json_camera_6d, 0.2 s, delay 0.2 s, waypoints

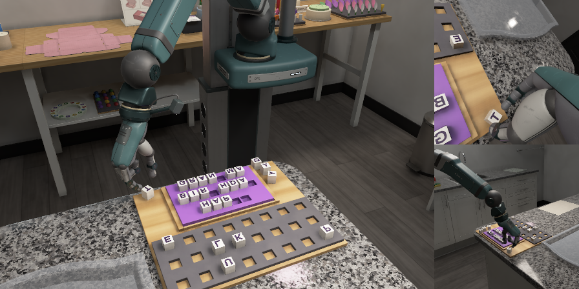R -158 75 809, 25 71 66, -62 64 -45, 14, tips 15 26 124, 15 68 125, 6 43 74. Base. Camera 561, 0 -84 -54
{"arm": {"position": [-0.158, 0.075, 0.809], "rotation": [0.743, 0.291, -0.603, -0.619, 0.641, -0.454], "gripper": 0.014, "thumb": [0.015, 0.026, 0.124], "index": [0.015, 0.068, 0.125], "middle": [0.006, 0.043, 0.074]}, "base": [0.000, 0.000, 0.000]}

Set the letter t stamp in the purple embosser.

{"arm": {"position": [-0.158, 0.079, 0.811], "rotation": [0.745, 0.289, -0.601, -0.617, 0.641, -0.457], "gripper": 0.014, "thumb": [0.016, 0.026, 0.124], "index": [0.015, 0.067, 0.125], "middle": [0.006, 0.043, 0.074]}, "base": [0.000, 0.000, 0.000]}
